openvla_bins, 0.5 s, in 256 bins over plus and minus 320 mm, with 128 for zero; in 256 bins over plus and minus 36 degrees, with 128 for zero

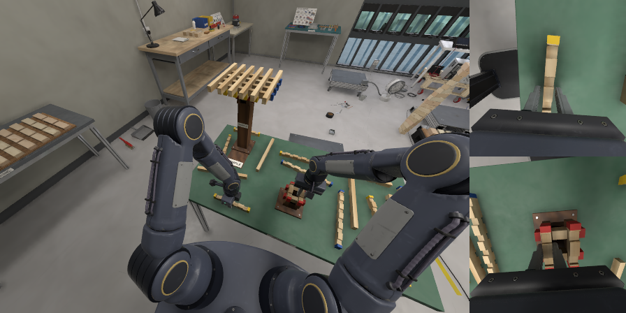R 309 175 720, 0 65 76, -92 -30 26, 17. L -16 232 789, 0 65 76, 41 -69 59, 30. Base. Camera 771, 0 -65 -76

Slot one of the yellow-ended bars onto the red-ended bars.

128 128 128 128 128 128 70 128 128 128 128 128 128 0 128 128 128
